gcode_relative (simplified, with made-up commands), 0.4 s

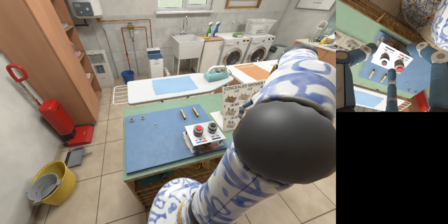R 263 -286 307, 0 0 -100, 0 100 0, 60, tips 0 -38 147, 33 19 146, -33 19 147. Base. Camera 20 130 685, 71 -18 -68, -25 -97 0

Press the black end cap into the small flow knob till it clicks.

M2
